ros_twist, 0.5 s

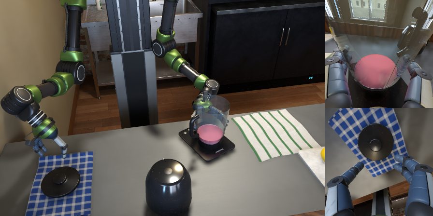R 581 -352 156, -1 -1 -100, -42 -91 1, 69, tips 0 -44 145, 12 43 147, -12 43 147. L 482 276 112, 99 0 -14, 0 -100 0, 121, tips 0 66 146, 12 -73 146, -12 -71 147. Camera 1385 -51 892, -80 11 -59, 16 99 -3

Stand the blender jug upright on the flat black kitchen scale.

right_twist: {linear: {x: 0.001, y: 0.001, z: 0.000}, angular: {x: 0.00, y: 0.00, z: 0.00}}
right_gripper: {position: 0.070}
right_thumb: {thumb_x: 0.000, thumb_y: 0.000, thumb_z: 0.000}
right_index: {index_x: 0.000, index_y: 0.000, index_z: 0.000}
right_middle: {middle_x: 0.000, middle_y: 0.000, middle_z: 0.000}
left_twist: {linear: {x: 0.000, y: 0.000, z: 0.007}, angular: {x: 0.00, y: 0.00, z: 0.00}}
left_gripper: {position: 0.106}
left_thumb: {thumb_x: 0.000, thumb_y: 0.000, thumb_z: 0.000}
left_index: {index_x: 0.000, index_y: 0.000, index_z: 0.000}
left_middle: {middle_x: 0.000, middle_y: 0.000, middle_z: 0.000}
